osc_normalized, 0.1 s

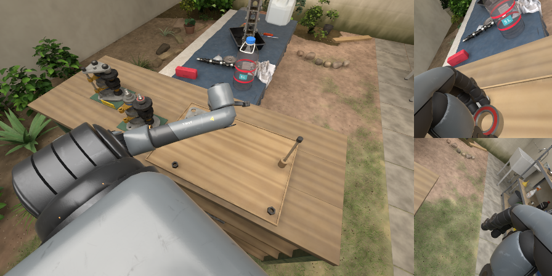R 486 -380 331, 0 0 -100, 100 0 0, 96, tips 17 -13 122, 29 106 123, 6 107 125, -18 107 121. L 527 376 157, 0 -1 -100, -67 -74 1, 39, tips 16 -19 124, 26 -75 125, 6 -74 124, -13 -42 56. Base. Head 43 54. Camera 104 50 721, 43 40 -81, 68 -73 0

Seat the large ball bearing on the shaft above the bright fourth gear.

[0.000, 0.000, 0.000, 0.000, 0.000, 0.000, -1.00, 0.000, 0.000, 0.000, 0.000, 0.000, 0.000, 0.000, 0.000, 0.000, 0.000, 0.000, 0.000, -0.043, 0.140, 0.044, 0.001, 0.005, 0.024, 0.50, 0.000, 0.000, 0.000, 0.000, 0.000, 0.000, 0.000, 0.000, 0.000, 0.000, 0.000, 0.000, 0.000, 0.000, 0.000, 0.000, 0.000]
